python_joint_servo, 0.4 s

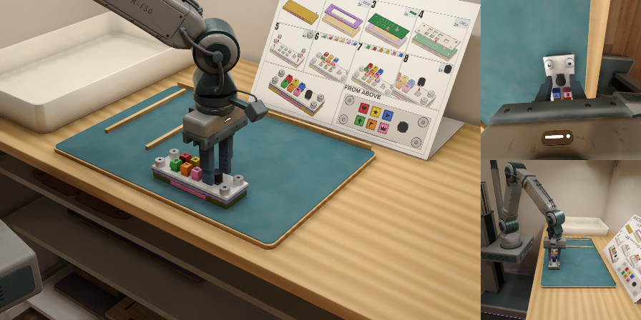R joints 36 20 1 106 0 54 -135, 444 -270 837, -1 1 -100, -99 -17 0, 34. Torso joints 345. Camera -167 -991 1428, 58 63 -52, 73 -68 0
arm.servo_j([0.628, 0.355, 0.019, 1.852, -0.007, 0.942, -2.349])
arm.gripper.move(0.034)
torso.move(0.345)

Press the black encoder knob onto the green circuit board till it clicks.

arm.servo_j([0.629, 0.331, 0.020, 1.829, -0.007, 0.989, -2.349])
